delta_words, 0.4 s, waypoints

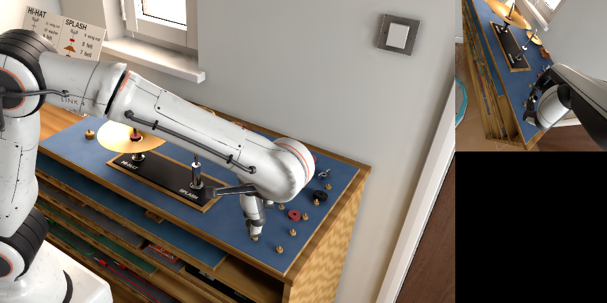R 63 667 677, 1 100 3, -9 -3 100, 2, tips 25 49 154, 26 82 156, 9 62 91, -14 58 81, -31 59 74. Base. Camera 752, 1 58 82, 100 -2 0

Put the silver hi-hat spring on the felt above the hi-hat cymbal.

R left 64 up 51 away 53 cw 1 tipleft 1 close 2t501505498i501495498m500502498r500502498l500500499 B500500500
